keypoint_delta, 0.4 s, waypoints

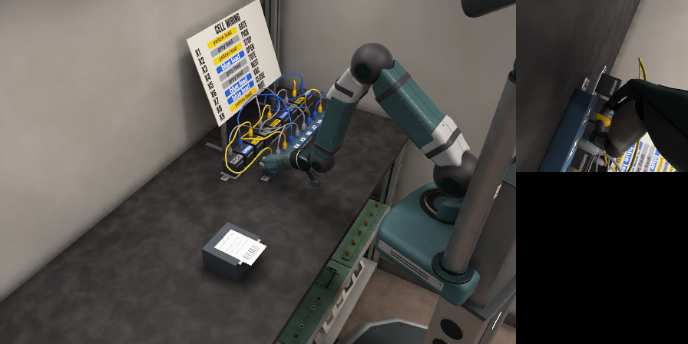R 36 979 1266, -21 46 87, -97 0 -23, 3, tips 18 34 106, 18 58 109, 6 46 63. Base. Camera 1027, 0 63 77, 100 0 0

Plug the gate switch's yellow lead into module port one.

R500499500517500504483500496t499489500i499514499m500498507 B500500500
